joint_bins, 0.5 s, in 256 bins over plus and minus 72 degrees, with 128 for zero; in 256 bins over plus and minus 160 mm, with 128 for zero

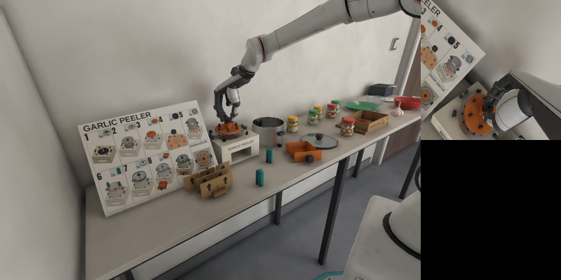R joints 9 13 95 -2 41 -22, 709 -59 175, 0 1 -100, 100 -3 0, 21, tips 21 45 176, 34 87 178, 9 88 178, -14 59 82, -31 59 74. Torso joints 401. Base. Camera 172 574 463, 65 -63 -42, -72 -69 -8

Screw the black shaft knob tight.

115 129 127 68 141 218 10 128 128 128 128 128 128 128 128 128 127 130 126 128 128 127 128 128 128 128
